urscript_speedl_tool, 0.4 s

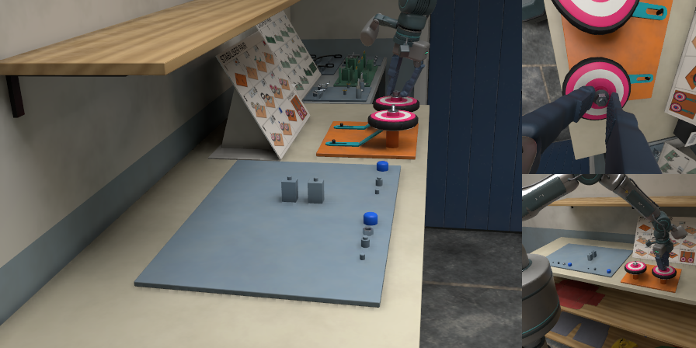R 339 417 1766, -21 97 14, -84 -25 49, 24. Base. Camera 536, -2 34 94, 100 5 0

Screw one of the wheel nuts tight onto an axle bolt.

speedl(in_tool([0.019, -0.007, -0.001, -0.01, 0.54, -2.09]), a=5)
rq_move(187)
set_base([0.000, 0.000, 0.000])
